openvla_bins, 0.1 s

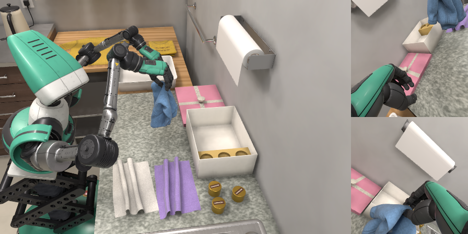R -37 -123 1055, 34 69 64, 93 -35 -12, 0, tips 15 36 125, 22 51 126, 4 50 126, -12 47 122, -28 49 109. L -109 -220 1393, 11 80 59, -88 -19 43, 16, tips 15 -31 125, 21 -62 126, 4 -62 126, -13 -63 122, -27 -65 110. Base. Camera 890, 0 -77 -64

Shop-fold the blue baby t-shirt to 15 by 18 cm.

117 130 130 128 128 128 0 128 128 128 128 128 128 128 128 128 128 128 128 128 128 128 128 128 128 128 128 128 42 128 128 128 128 128 128 128 128 128 128 128 128 128 128 128 128 128 128
